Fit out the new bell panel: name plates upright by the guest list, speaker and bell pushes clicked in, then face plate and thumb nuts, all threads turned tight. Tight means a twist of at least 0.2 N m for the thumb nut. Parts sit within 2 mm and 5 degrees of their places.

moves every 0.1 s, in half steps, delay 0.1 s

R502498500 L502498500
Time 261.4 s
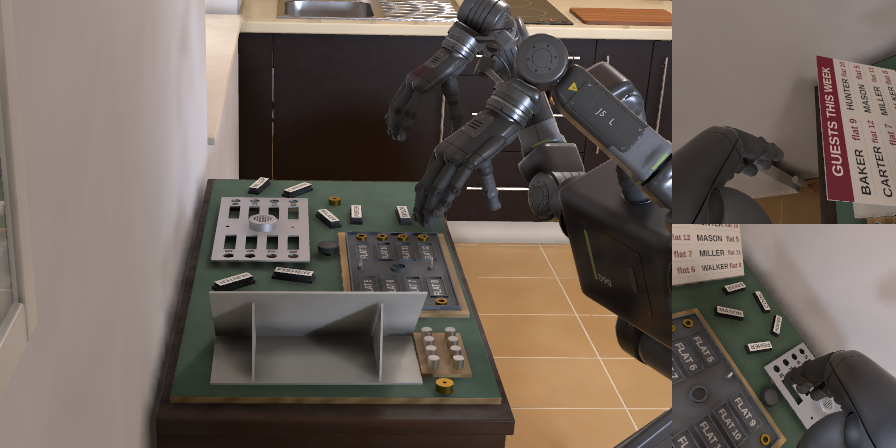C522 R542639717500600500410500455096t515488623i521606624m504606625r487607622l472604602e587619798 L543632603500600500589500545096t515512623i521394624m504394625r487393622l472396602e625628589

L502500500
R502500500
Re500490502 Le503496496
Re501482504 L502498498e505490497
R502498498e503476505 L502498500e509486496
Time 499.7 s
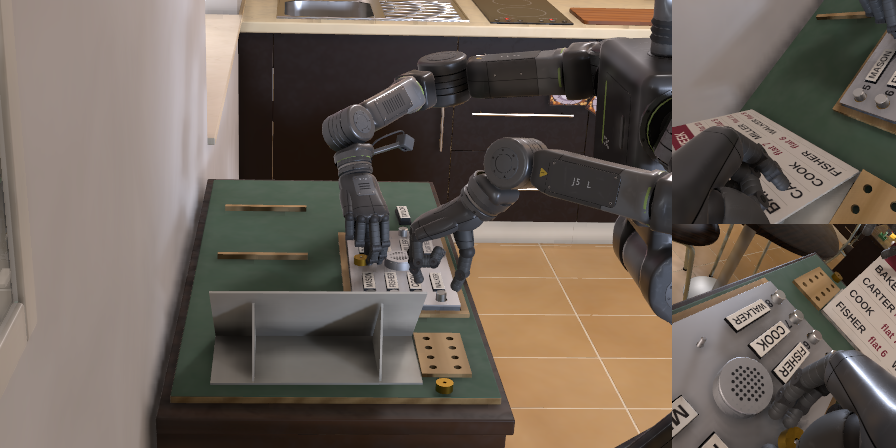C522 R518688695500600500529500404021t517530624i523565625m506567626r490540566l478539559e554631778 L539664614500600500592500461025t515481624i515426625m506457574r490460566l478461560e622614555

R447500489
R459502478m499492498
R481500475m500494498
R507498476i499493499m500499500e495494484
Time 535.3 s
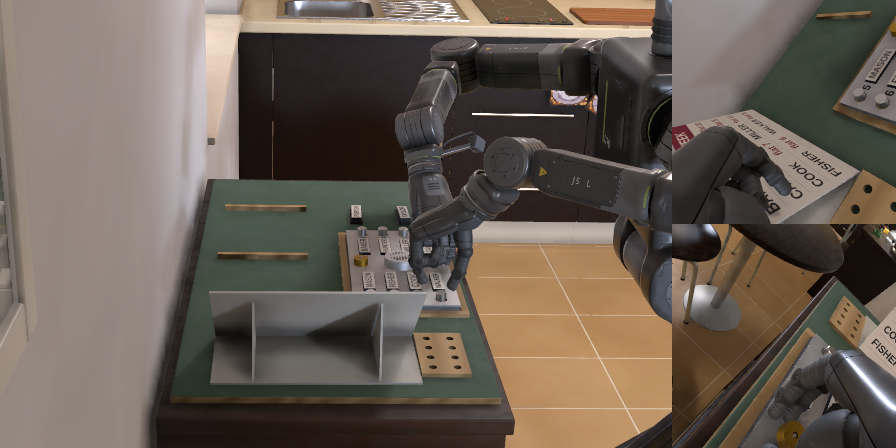C522 R548688696500600500521499402022t516530625i524565625m507569626r490540566l478539559e561628792 L539664614500600500592500461017t515476625i516431626m506457574r490460566l478461559e622614555

Rm499491498
R484500505i498494499m500493498
R494500506i498490499m500498500
Ri498488498m500501500
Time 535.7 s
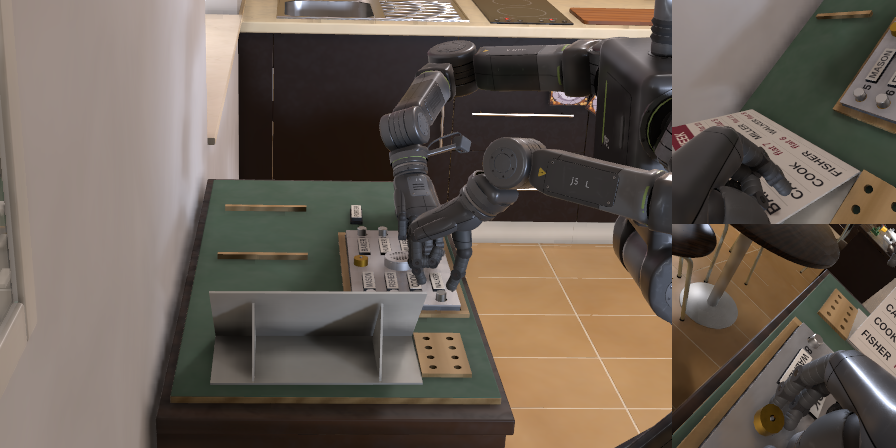C522 R541688695500600499521499402024t515529625i525573627m506564625r490540566l478539559e560629790 L539664614500600500592500461017t515476625i516431626m506457574r490460566l478461559e622614555

Ri498486497
Ri498485497
R496500502i498484496
R490500491i498483496
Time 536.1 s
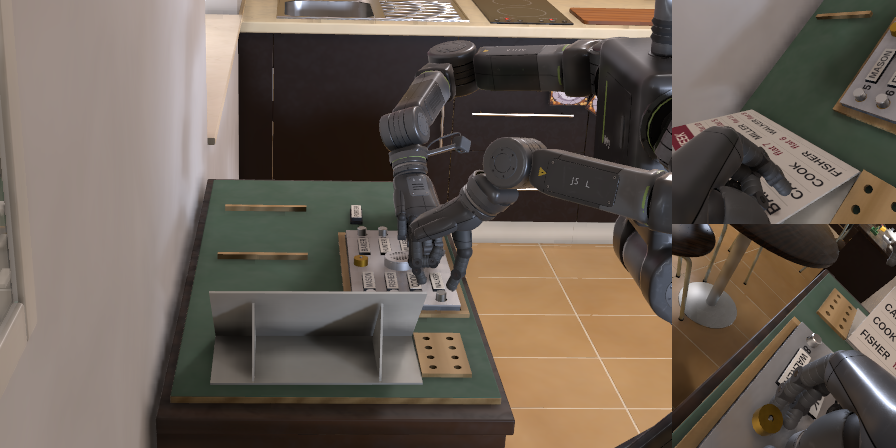C522 R541688694500600499521499402024t515529625i525571627m506565625r490540566l478539559e559629790 L539664614500600500592500461017t515476625i516431626m506457574r490460566l478461559e622614555

R491500481i497483495
R505500476i497485495
R525498481
R546498497i500496499e502490508
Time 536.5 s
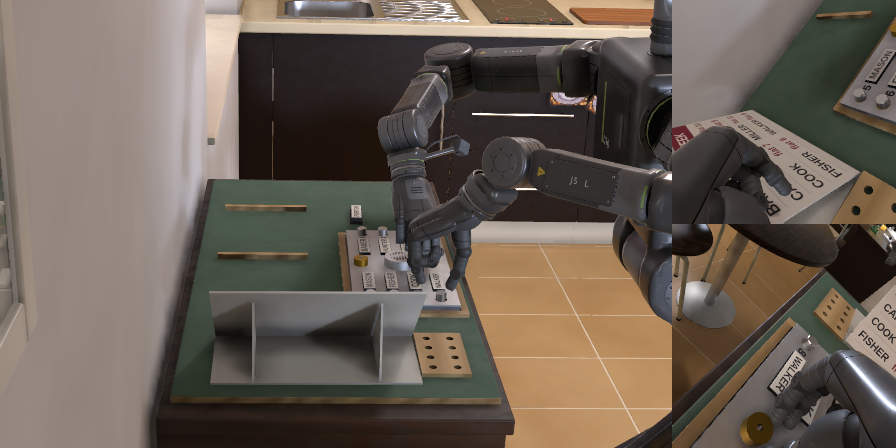C522 R541689690500600500521500402016t515529625i522556622m506565625r490540566l478539559e558630787 L538664615500600500592500461017t515476625i516431626m506457574r490460566l478461559e622614555

R553498511i501501501
R547498525i501503501
R528498530t510508499i501506502
R500498530t506507499i501508502
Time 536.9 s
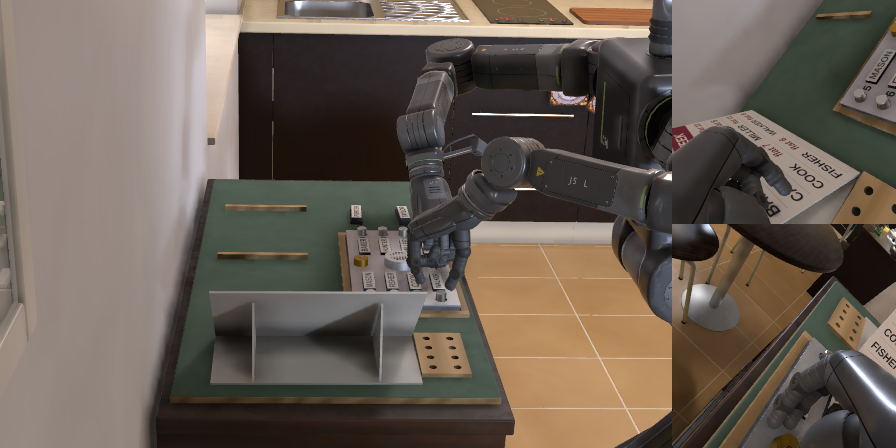C522 R549688693500600500521500402019t514526625i523556623m506565625r490540566l478539559e559628789 L538664615500600500592500461017t515476625i516431626m506457574r490460566l478461559e622614555

R477498523t501502500i501507502
R454498507t499500500
R444500493t498499500
R455502481m499491498
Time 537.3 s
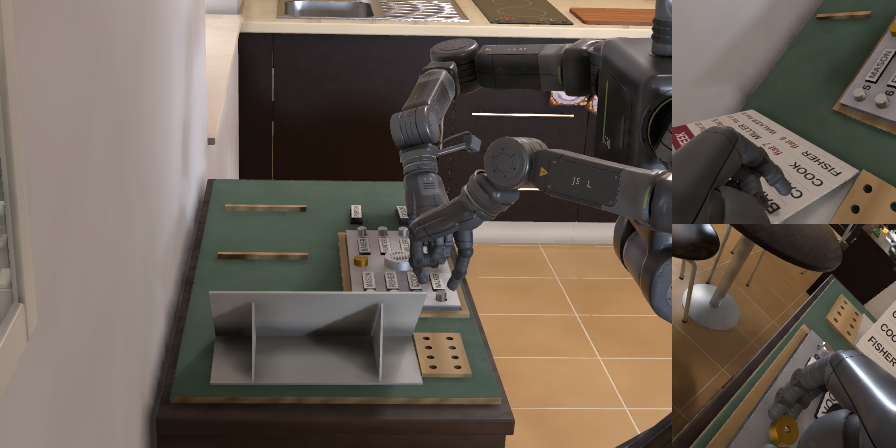C522 R544688695500600500522499402025t516530624i524567626m507572627r490540566l478539559e561629792 L539664614500600500592500461017t515476625i516431626m506457574r490460566l478461559e622614555

R473500476m500492498
R501500474i498493499m500498500
R525498479i499497499m500501500e493492488
R548498495i500499500e502488506
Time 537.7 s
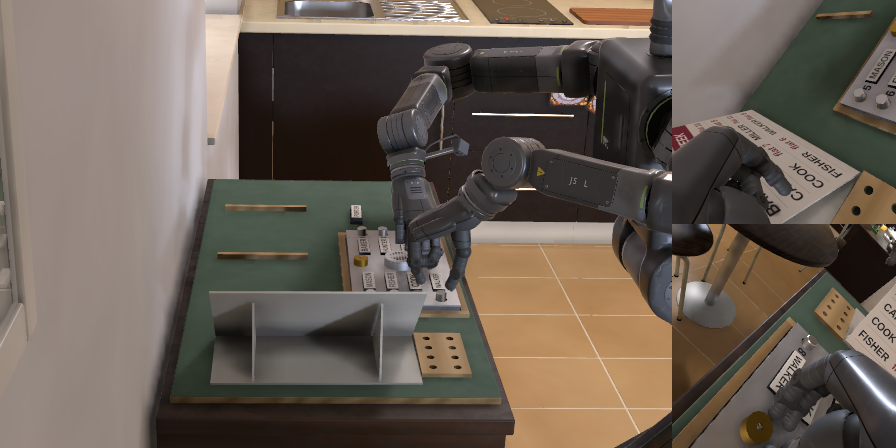C522 R541689690500600500521500402019t515529624i524564625m506563625r490540566l478539559e558630787 L538664615500600500592500461017t515476625i516431626m506457574r490460566l478461559e622614555

R553496511i500501500
R547498527t506504500
R528498532t510508500
R500498530t506507499
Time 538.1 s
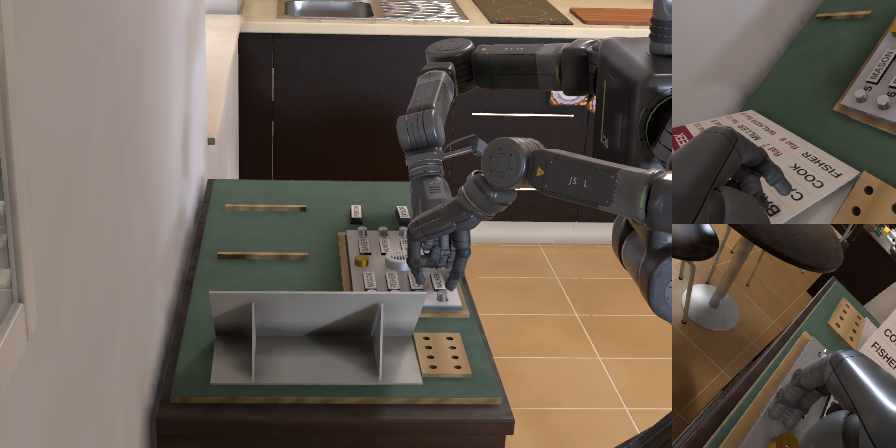C522 R549688693500600500521500402023t514526625i523564625m506565625r490540566l478539559e559628789 L538664615500600500592500461017t515476625i516431626m506457574r490460566l478461559e622614555

R475498521t501502500
R454498507t499499500
R444500493
R455502481t499499500m499491498
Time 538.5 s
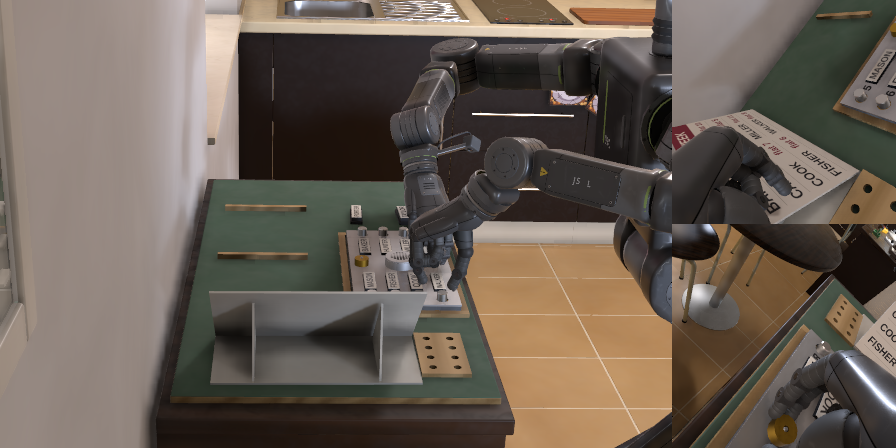C522 R546688695500600499521499402024t516530624i523565625m507572627r490540566l478539559e561628792 L539664614500600500592500461017t515476625i516431626m506457574r490460566l478461559e622614555

R473500476i499494499m500493498
R501500476i499493499m500498500e485494475
R527498481i500498500m500501500
R548498495
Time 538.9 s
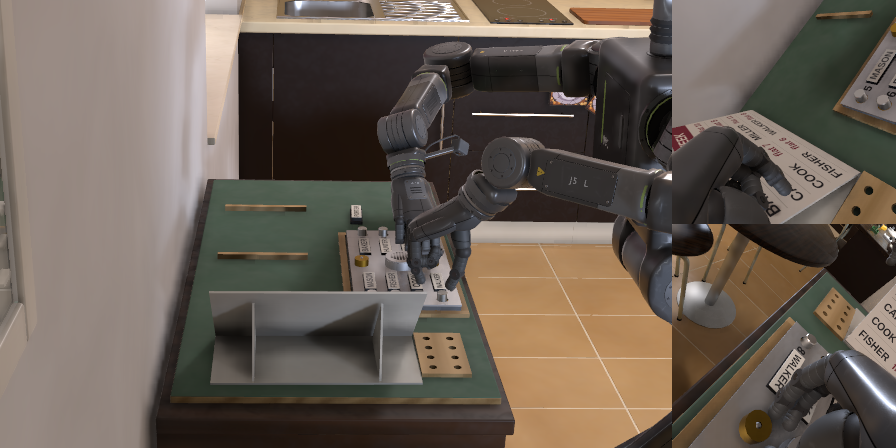C522 R541689691500600500521500402020t515529624i523564625m506563625r490540566l478539559e558629786 L538664615500600500592500461017t515476625i516431626m506457574r490460566l478461559e622614555

R553496511i500501500
R547498527
R526498530t509508499
R498498530t505507499
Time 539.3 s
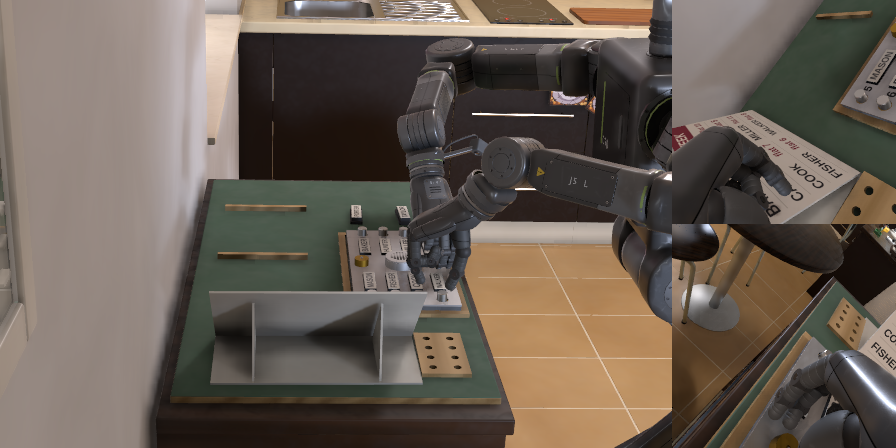C522 R549688693500600500521500402024t514526625i524564625m506565625r490540566l478539559e559628789 L538664615500600500592500461017t515476625i516431626m506457574r490460566l478461559e622614555

R475498523t501502500
R454498507t499500500
R444500493m499495499e487498479
R455502481t499499500m499491498
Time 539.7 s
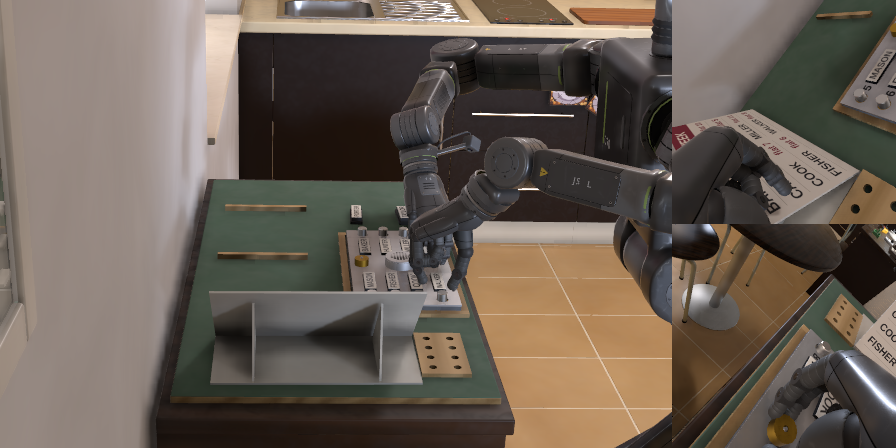C522 R546688695500600499521499402024t516530624i524565625m507572627r490540566l478539559e560629792 L539664614500600500592500461017t515476625i516431626m506457574r490460566l478461559e622614555

R475500477i499494499m500493498
R501500476i499493498m500499499
R525498481i500498499m500501500
R546496495
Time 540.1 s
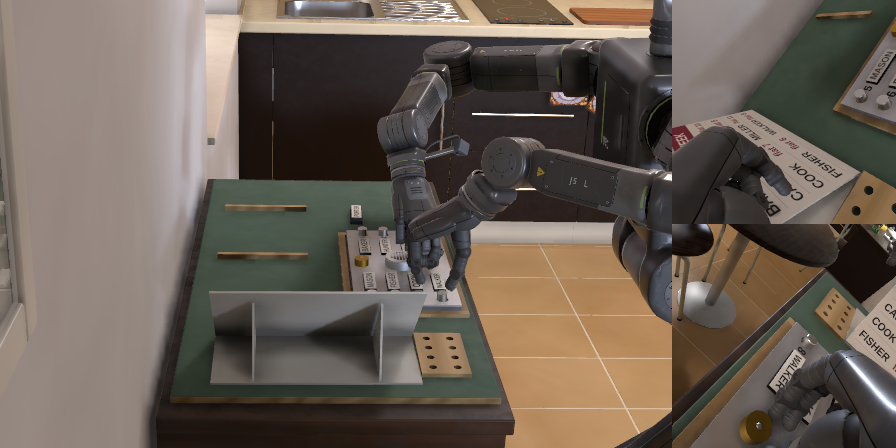C522 R541689691500600500521500402020t515529624i524564625m506563624r490540566l478539559e557629786 L538664615500600500592500461017t515476625i516431626m506457574r490460566l478461559e622614555

R553496511i500501501
R547498527
R528498532t509508499
R500498530t505507499
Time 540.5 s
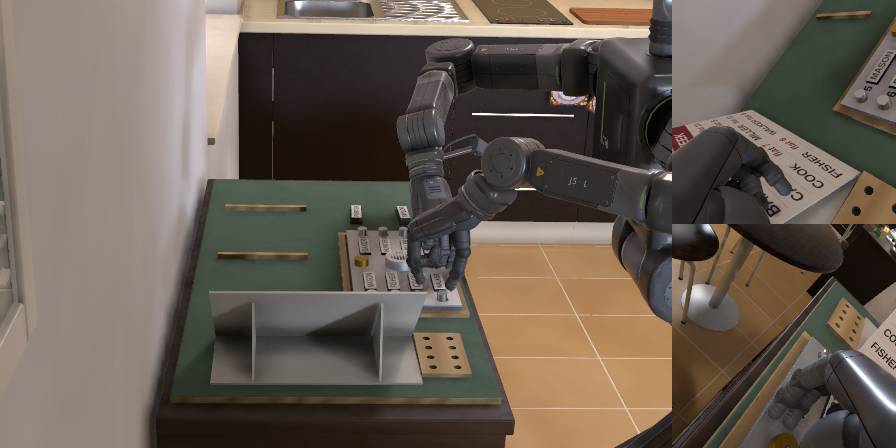C522 R549688693500600500521500402024t514526625i524565626m506564625r490540566l478539559e559628789 L538664615500600500592500461017t515476625i516431626m506457574r490460566l478461559e622614555

R477500521t501502500e505496510
R454500507t499500500e494496492
R444500499
R460502500m499491498
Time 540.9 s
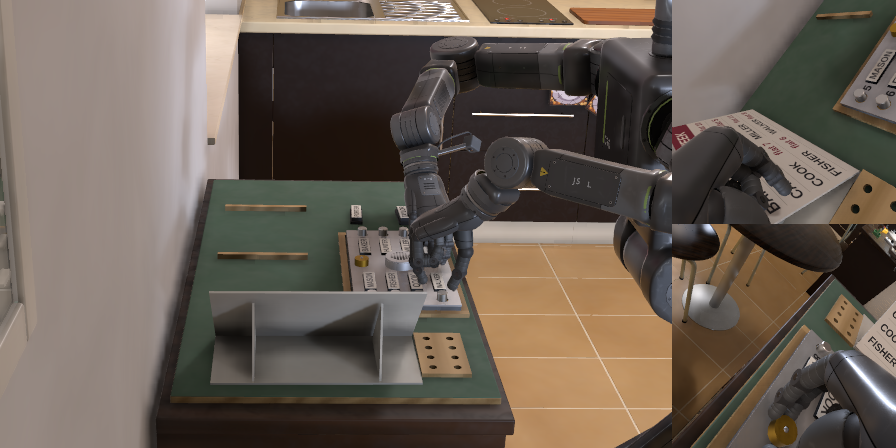C522 R545688695500600499522499402025t516530624i524567626m507571627r490540566l478539559e560628792 L539664614500600500592500461017t515476625i516431626m506457574r490460566l478461559e622614555

Rm500493498
R494500506i498490498m500498500
Ri498488497m500501500
Ri498487497
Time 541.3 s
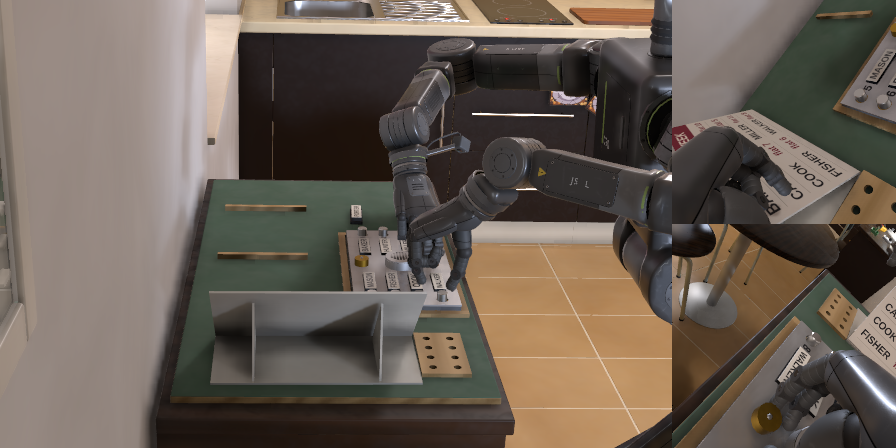C522 R541688695500600499521499402024t515529624i525573627m506563625r490540566l478539559e559628790 L539664614500600500592500461017t515476625i516431626m506457574r490460566l478461559e622614555

R496500504i498486496
R492500492i498485496
R493500482i498484496
R503498476i498485496
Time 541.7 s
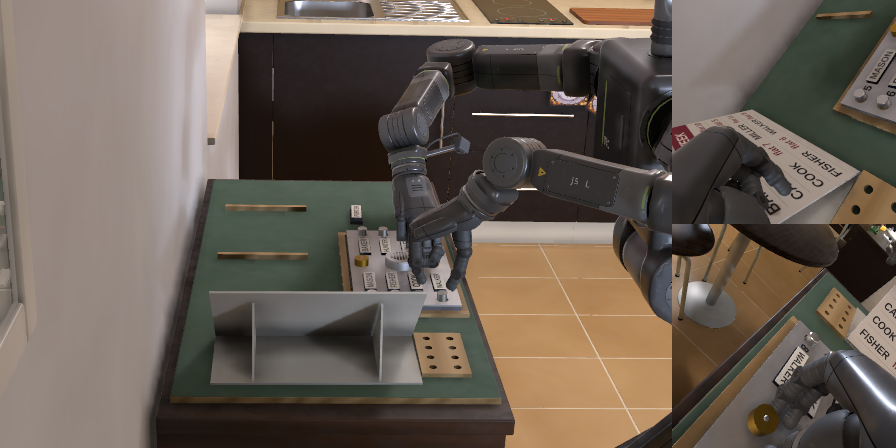C522 R540688693500600500521499402021t515529624i524566625m506565625r490540566l478539559e559628789 L539664614500600500592500461017t515476625i516431626m506457574r490460566l478461559e622614555

R521498479
R542498492i499495499
R556498509i500501501
R551500523t505503500i501507503
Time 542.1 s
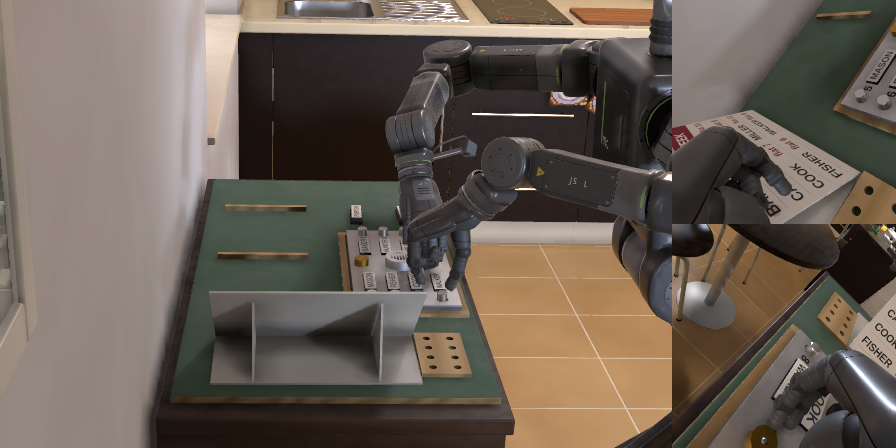C522 R544688690499600500521500402021t508524624i522555622m506565625r490540566l478539559e557628786 L538664614500600500592500461017t515476625i516431626m506457574r490460566l478461559e622614555

R534498530t509508500i501509503e515492527
R504498530t506508499
R479498525t501502500
R457500510
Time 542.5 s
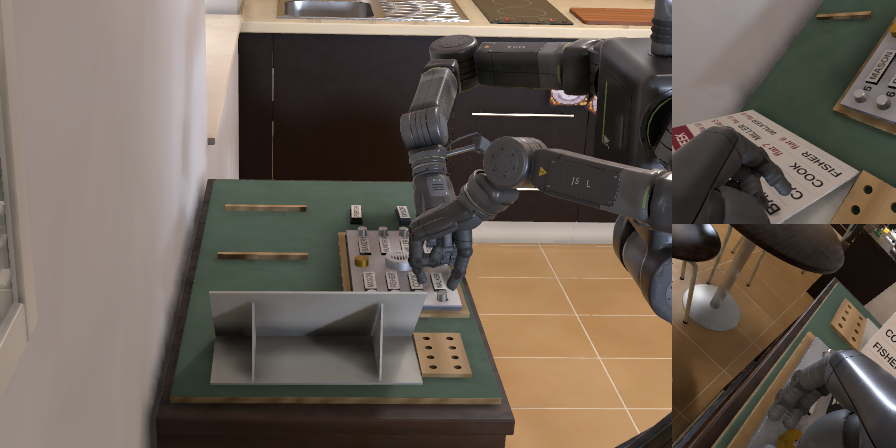C522 R549688695500600500521500402020t517530624i523564626m506566625r490540566l478539559e560627792 L539664614500600500592500461017t515476625i516431626m506457574r490460566l478461559e622614555

R444500497
R451502483t499499500m499492499
R469500476i499496499m499492498
R497500474i499493498m500498500
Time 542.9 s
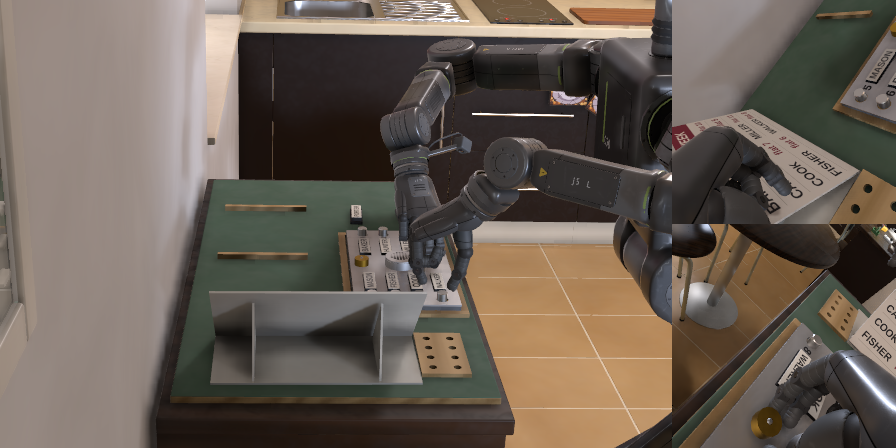C522 R541688693500600500521500402023t516529624i524569627m506565625r490540566l478539559e559628789 L539664614500600500592500461017t515476625i516431626m506457574r490460566l478461559e622614555

R521498479
R542498492i500499500m500502500e500490502
R554496509i500501500
R549498523m500501500
